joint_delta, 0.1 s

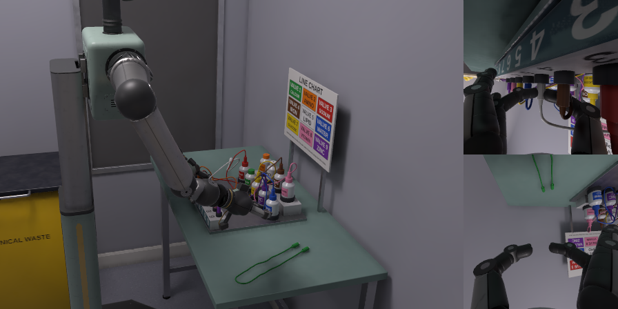R joints 43 103 -108 113 34 5 -16, 423 -505 227, 86 20 -47, -23 97 -1, 24, tips 0 -22 129, 23 99 132, 0 20 131, -23 102 129. L joints 27 40 -97 108 21 -21 -56, 378 -44 79, 50 -70 -50, 82 57 3, 7, tips 0 13 130, 23 -78 145, 0 -11 133, -23 -78 145. Torso joints 927. Base. Camera -143 -1787 993, 31 87 -39, 95 -32 3

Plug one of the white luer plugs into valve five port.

R500502500502500500499499t500500500i500504496m500500500r500499500 L499503499501499497501493t500483488i500500500m500529476r500501500 B500500500
